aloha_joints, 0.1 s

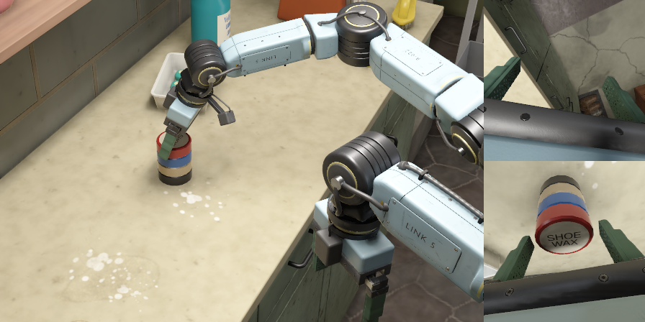R joints -27 97 17 77 -94 65 -142, 398 -696 96, 23 -25 -94, 72 70 -1, 88. L joints 116 3 -91 75 115 -97 74, 419 -49 289, 0 0 -100, 0 100 0, 110. Torso joints 305. Camera 881 540 1078, -36 -70 -62, -90 44 2
[2.028, 0.050, -1.580, 1.307, 2.011, -1.699, 1.286, 1.00, -0.478, 1.690, 0.297, 1.339, -1.644, 1.140, -2.479, 0.80, 0.305]

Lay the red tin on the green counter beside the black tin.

[2.028, 0.050, -1.580, 1.307, 2.011, -1.699, 1.285, 1.00, -0.496, 1.700, 0.295, 1.332, -1.632, 1.123, -2.479, 0.50, 0.305]
